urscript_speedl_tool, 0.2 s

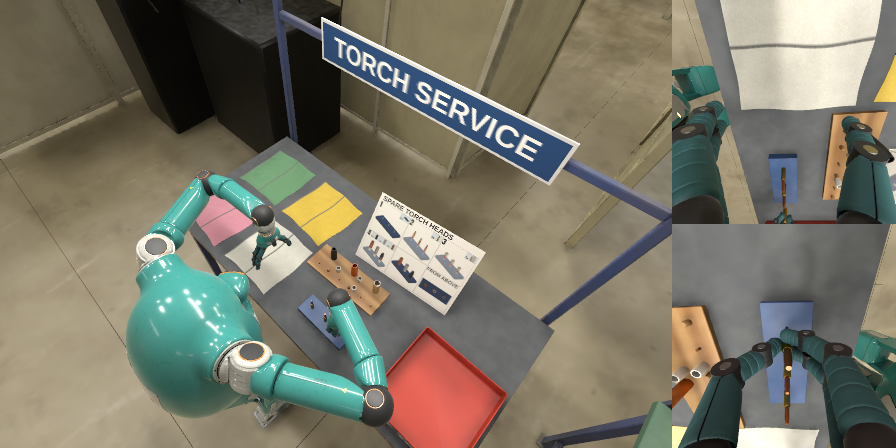R 14 1233 439, 2 100 1, -68 2 -73, 0, tips 0 -10 145, 12 4 144, -12 10 147. L -238 1178 701, -1 100 -2, 77 1 64, 126, tips 0 75 145, 12 -74 147, -12 -74 147. Base. Camera 2166, 0 82 58, 100 0 0

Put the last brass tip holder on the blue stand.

speedl(in_tool([0.001, 0.002, 0.021, -0.09, 0.03, 0.00]), a=5) # right
rq_move(255) # right
set_thumb([0.000, 0.000, 0.000]) # right
set_index([0.000, 0.000, 0.000]) # right
set_middle([0.000, 0.000, 0.000]) # right
speedl(in_tool([0.000, 0.000, 0.000, 0.00, 0.00, 0.00]), a=5) # left
rq_move(0) # left
set_thumb([0.000, 0.000, 0.000]) # left
set_index([0.000, 0.000, 0.000]) # left
set_middle([0.000, 0.000, 0.000]) # left
set_base([0.000, 0.000, 0.00])
